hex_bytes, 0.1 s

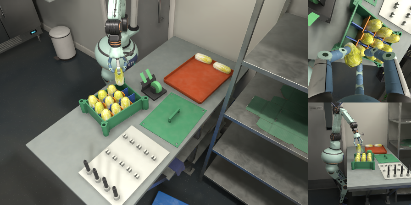R -200 927 1084, 4 95 -31, -76 -18 -62, 44, tips 0 -34 146, 19 11 143, -30 17 147. Base. Camera 1152, 0 74 67, 100 -1 0

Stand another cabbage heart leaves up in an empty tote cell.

7D17E18A78077FF803CD0800800800800800800800800800800800800
